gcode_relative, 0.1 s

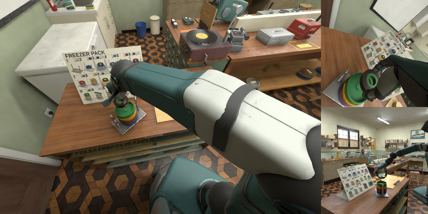R 186 529 1007, 0 0 -100, 26 97 0, 61, tips 15 9 124, 21 85 126, 4 85 126. Base. Head 30 56. Camera 2 208 1421, 49 28 -83, 49 -87 0

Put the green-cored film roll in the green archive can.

G91 G1 X-0.4 Y-0.1 Z-5.6 A0.0 B0.0 C0.0 S45.9
